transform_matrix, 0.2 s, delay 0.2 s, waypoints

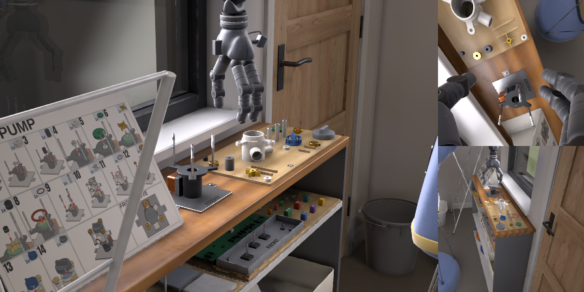R 609 92 1050, 0 -1 -100, -90 44 0, 104, tips 0 -68 177, 15 59 178, -15 59 178. Camera -175 1274 1427, 54 -78 -32, -82 -57 0
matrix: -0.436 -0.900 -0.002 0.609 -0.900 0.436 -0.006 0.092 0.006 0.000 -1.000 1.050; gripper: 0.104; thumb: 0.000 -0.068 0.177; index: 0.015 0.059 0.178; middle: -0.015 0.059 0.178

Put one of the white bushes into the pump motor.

matrix: 0.277 -0.961 -0.005 0.562 -0.961 -0.277 0.000 0.064 -0.002 0.005 -1.000 0.944; gripper: 0.072; thumb: 0.000 -0.054 0.177; index: 0.015 0.039 0.167; middle: -0.015 0.039 0.167
